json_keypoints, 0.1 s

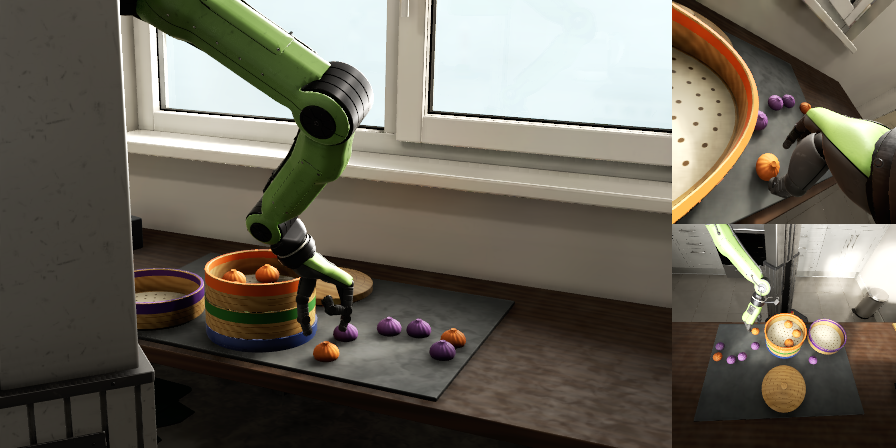R 94 -483 68, -9 5 -99, 2 -100 -6, 32, tips 15 14 124, 15 79 125, 6 44 74, -10 40 66. Camera -1253 105 668, 88 -39 -28, -41 -91 1
{"arm": {"points": [104.7, -489.4, 187.8, 93.1, -456.9, 70.0, 94.2, -509.0, 67.0], "thumb": [14.7, 14.2, 123.9], "index": [14.8, 79.0, 125.2], "middle": [6.4, 43.8, 74.0], "ring": [-9.9, 40.2, 65.6]}}

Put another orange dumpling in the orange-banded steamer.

{"arm": {"points": [105.0, -490.1, 183.8, 92.5, -457.7, 66.0, 93.7, -509.8, 63.1], "thumb": [14.8, 14.0, 123.9], "index": [14.8, 79.2, 125.2], "middle": [6.4, 43.8, 74.1], "ring": [-9.9, 40.6, 64.8]}}
